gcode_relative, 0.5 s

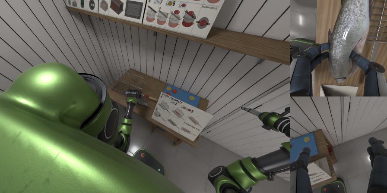R 626 -320 1332, 66 -11 -74, -17 -99 0, 126, tips 0 -75 146, 12 74 147, -12 74 147. L 462 440 1005, 1 20 -98, 99 15 4, 37, tips 0 27 144, 12 -27 146, -12 -28 146. Base. Camera 92 44 1822, 46 35 -82, 60 -80 0

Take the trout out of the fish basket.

T1 G91 G1 X0.0 Y-0.4 Z-0.1
T2 G91 G1 X-2.9 Y-13.4 Z-59.5 A-1.8 B-0.2 C0.7 S22.5
